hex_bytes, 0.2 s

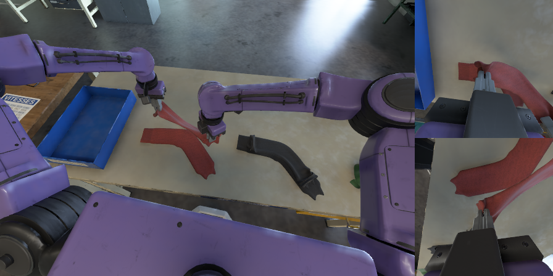R 17 518 301, 0 100 0, -50 0 87, 3. L -206 515 449, 0 100 0, 100 0 -8, 3. Base. Head 12 60. Camera 1467, 0 87 50, 100 0 0

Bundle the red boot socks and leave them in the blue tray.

800800800800800800FE47FA7FB7FD7F380C7FEFD46D27FB878800800
